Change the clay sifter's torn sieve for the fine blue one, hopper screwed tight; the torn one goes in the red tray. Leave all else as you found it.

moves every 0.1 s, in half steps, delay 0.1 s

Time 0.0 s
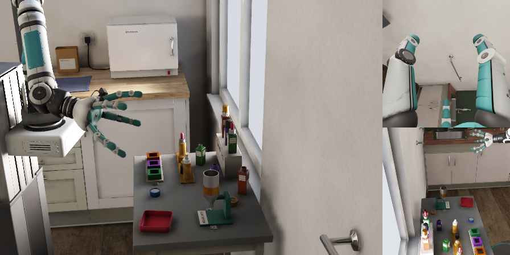C522 R452626572593522472479468407158t500410647i585472647m553573647r447573647l415472647e368547664

hold
R505502505506504507500t500504500i496501500m498497500r502497500l504501500
R511508512515510519500t500507500i493502500m496494500r504494500l507502500
R526516526521516525500t500510500i491503500m494492500r506492500l509503500
R539528539522518527500t500510500i491503500m494492500r506492500l509503500
R551538553522518527500t500508500i491503500m494492500r506492500l509503500
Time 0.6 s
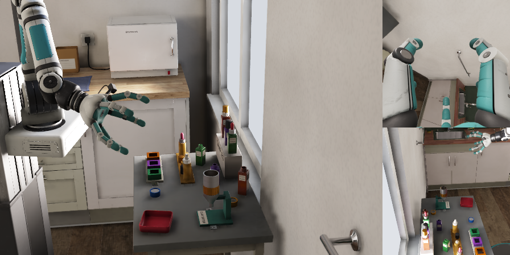C522 R457630577585540467474477406141t500421647i575475647m546564647r454564647l425475647e365547672

R559546559522518527500t500506500i490503500m494492500r506492500l510503500
R553544554519514524500t500505500i490504500m494491500r506491500l510504500
R542534541515510517500t500506500i490504500m494491500r506491500l510504500
R531526531512508513500t500507500i490503500m494491500r506491500l510503500
R528524528512508513500t500507500i489503500m493491500r507491500l511503500
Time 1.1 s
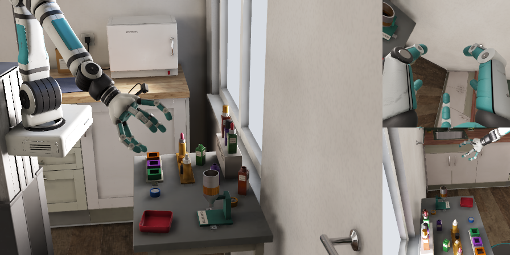C522 R470641590571561465466486407113t500432647i560481647m537551647r463551647l440481647e364547671

R527522526511508512500t500508500i489503500m493491500r507491500l511503500
R525518523509506510500t500508500i489504500m493491500r507491500l511504500
R520516520508504508500t500509500i489504500m494491500r507491500l511504500
R517514518508504508500t500508500i495502500m497496500r503496500l505502500
R517514518508506508500t500509500i496501500m497496500r502497500l504501500
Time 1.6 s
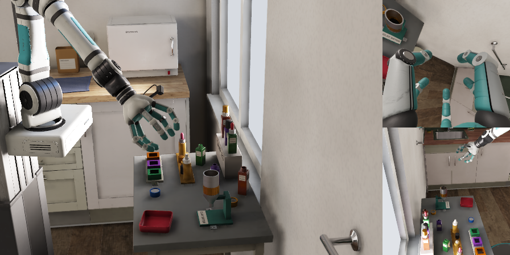C522 R476646596563570467463490408084t500445647i545485647m528538647r472538647l455485647e368547668

R518514520506506507500t500510500
R520516520506506507500t500505500
R523518523509506510500t500502499i497501499m499498499r502498499l503501499
R527522526511508512500t500502500i499500500m500500499r501499500l501500500
R530524529512508513500t500502500
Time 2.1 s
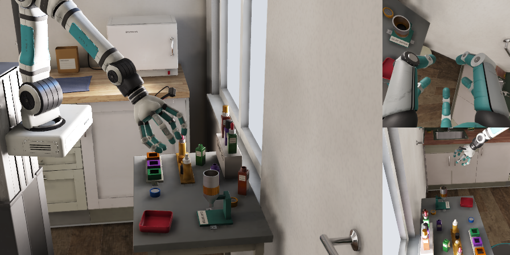C522 R482652602555577469458493410074t500453647i542486647m526535646r474536647l458486647e374548664

R533526531512508513500
R542532541515512517500
R553544554518516522500
R563550560521516525500
R566552561524516527500
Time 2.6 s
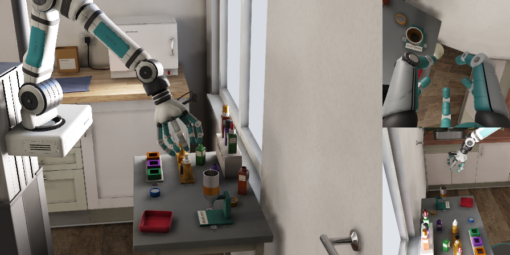C522 R495662615536590475448498415074t500455647i543486647m526536646r474536647l457486647e391551660

R564552562524518527500
R561550559523518525500
R552544550523516525500
R542536541523516525500
R530526529521514524500
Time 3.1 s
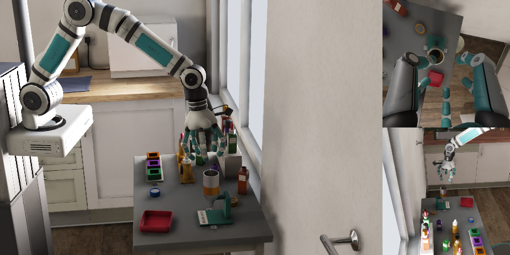C522 R510676630509599492435500424074t500455647i543486647m526536646r474536647l457486647e417564656

R519516516517512518500
R508506506511508510500
hold
hold
hold
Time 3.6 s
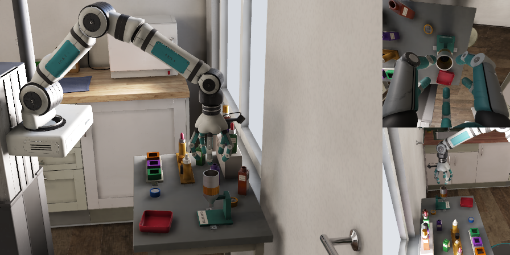C522 R512678632500600500431500428074t500455647i543486647m526536646r474536647l457486647e423569655

hold
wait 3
R495498497
hold
R498498499
hold
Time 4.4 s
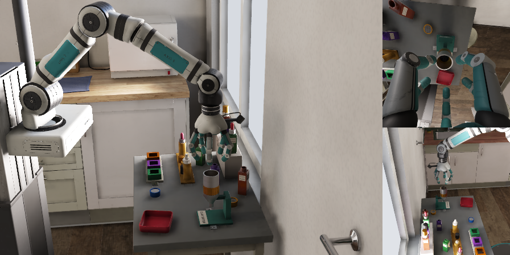C522 R512678632500600500431500428074t500455647i543486647m526536646r474536647l457486647e423569654

R498498501500512500500
R498498501500552500500
R498498501500578500500
R498498501500556500500
hold
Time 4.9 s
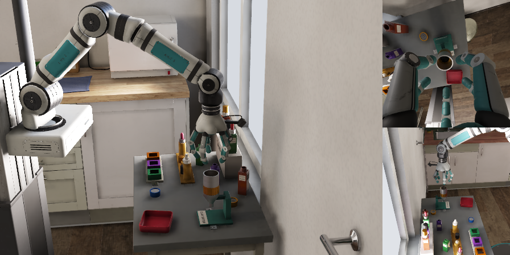C522 R512678632500600500408500461074t500455647i543486647m526536646r474536647l457486647e423569655

hold
R498500499500502500500t500501500i499501500r501499500l501501500
R501508502500510500500t500504500i496502500m498498501r503496500l504502500
R502518506500520500500t500506500i495502500m498497501r503496500l505502500
R502538506500526500500m497496501
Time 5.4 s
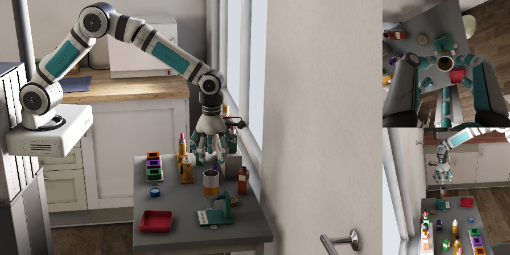C522 R513680633500600500405500469068t500458647i540487647m525535647r476534647l460487647e425570655

R501556504500526500500t500503499i495502499m497496499r503496499l505502499
R501562502502526499500t500501500i499500500m499498500r500499500l501500500
R498556501502526499500
R498546499500526500500
R498536499500522500500
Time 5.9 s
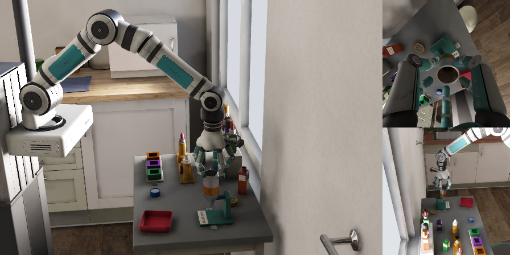C522 R513695634499600500400499493062t500461647i537488647m524532647r477531647l463488647e430576653

R498522501499514498500
R498512499t500502500i498501500m498498500r502498500l502501500
R498506499t500505500i495502500m496495500r504496500l505502500
Rt500505500i495502500r504495500l505502500
R498500501t500505500i494502500m499499500r501499500l506502500
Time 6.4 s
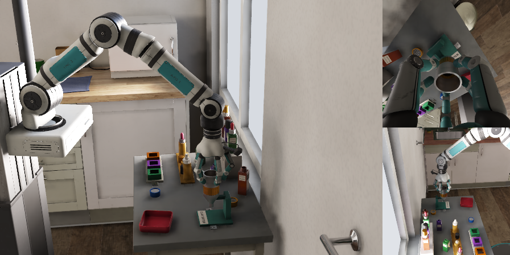C522 R513699634500600500400500499056t500465647i533489647m522530647r479529647l467489647e432578653

R498500501500500500500t500505500i494502500m500500499r500500499l506502500
Rt500505500i494502500l506502500
Rt500505499i499500499l506502499
Rt500505500l501500499
R498498499t500505498i489503496m495493497r505494497l509503496
R498498499500492500500t500516492i472509487m484479489r515480490l525508487
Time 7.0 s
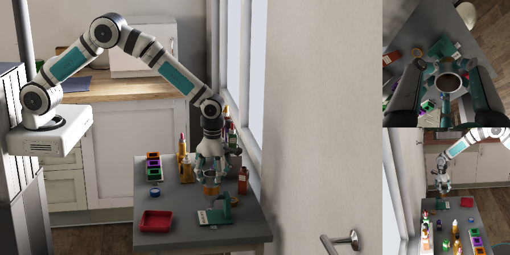C522 R513699634500600500400500499052t500472647i531490647m522531647r478530646l471491647e432578653

R496498499500456500500t500526484i460512475m476468478r523469479l538512475
R496496499500416500500t500529482i458513470m475464474r526466474l541514470
R494496500502396499500i458511471m479463474r529469475l539518470
R493496498502390499500i458506471m484460475r534473475l537523470
R493496496500390500500i457504471m486459474r536475475l536526470
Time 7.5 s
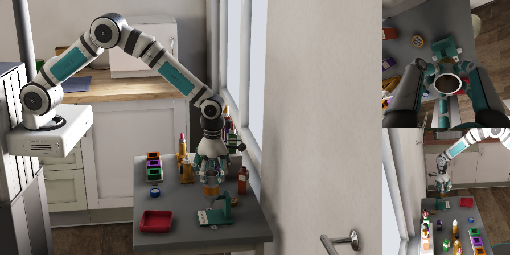C522 R513699634500600501418500443048t500474645i529496646m514532645r473522645l475486646e432578653

R492496494500390500500r535475475
R496496493500390500500
R497496490500392500500m479463474l537520470
R499496490502392499500i458513470r527471475l536519471
R501496489502392499500i460517470m473466474r524468475l538514471
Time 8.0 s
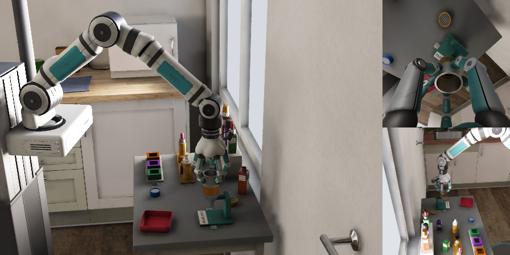C522 R511699635499600500503500400048t500474645i527485646m526525646r484530645l473495646e431577653

R503496489499392498500i461521471m469470475r520466477l539509472
R504496491499392498500i462523470r518465477l539508472
R504496493499390498500
R505496495499392498500i462523470m469470474
R505496495499392498500i462523470l540510471
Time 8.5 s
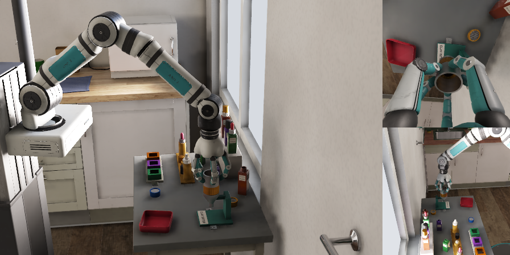C522 R511699634499600500585501448047t500474646i527486646m525526646r483529645l473494646e431577653

R505496497500392500500
R505496497500392500500
R506496498501392498500i462523470r522466475l540511471
R504496501501392498500
R504496501501392498500
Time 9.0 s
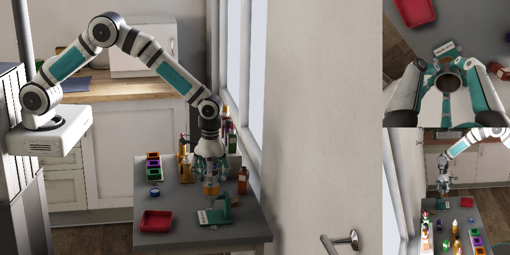C522 R511699633499600500591500542048t500474646i527488646m522528646r480527645l473492646e431577653

R503496503500392500500
R503496503500392500500
R502496506502392499500m474466474r526468476
R500496506502392499500
R498496507502392499500
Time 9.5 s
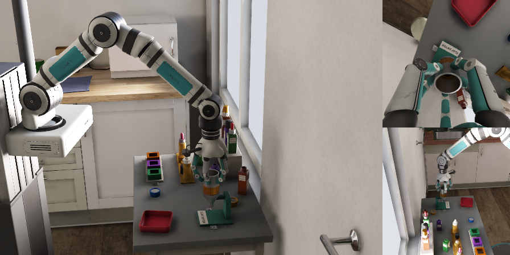C522 R512699632500600500514500599048t500474645i527489646m520529646r478527646l473490646e431577653

R496496507500392500500t500527483i463521470r527468474
R496496507500392500500t500525485i463518473m477468477r525470478l537512475
R493496506501390502500t500512494i482509491m489484492r513485492l519506491
R491496506501392502500t500501500i500501500m500500501r500500501l501500500
R491496504501420502500t500500499i501501500m500501500l500501500
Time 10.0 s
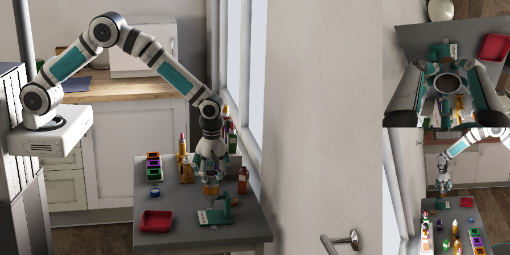C522 R513699633500600500425500566049t500472646i527488647m520529646r477527646l472489647e431577653

R490498503501462502500t500501500i501501500m501501500r500501500l501501500
R492500502t500502499m501501500r501501499l501502499
R494500502500498500500t500501499i501501499m501502500r500502499l500502499
R494500502t500497499i505500499m503505500r498505500l496501499
Rt500493499i509500499m504505500r497507500l493501499
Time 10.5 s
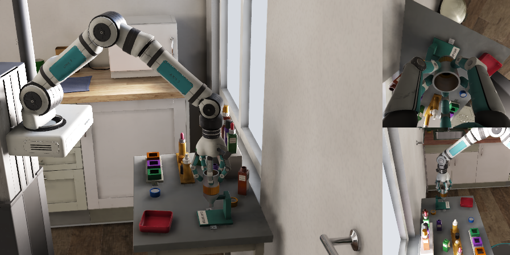C522 R512698633500600500410500544054t500468647i530488647m521530646r476528646l469487647e431577653

Rt500492499i507500499r499505500l493501498
R498498499500504500500i503500500m502501500r500502500l496501499
R499498498500536500500t500499500m500499500r501500500l499500500
R499498498500578500500t500501501r501499501
R498498499500600500500m499498501r502498501
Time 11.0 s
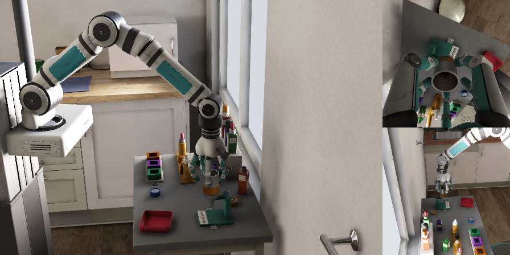C522 R512698633500600500420500560066t500460646i537488646m525534646r475534646l462488646e431577653

R496498499500606500500m498498500
R498498501500608500500r502498500
R498498501500608500500
R498498499500606500500m500499500
R498498499500606500500
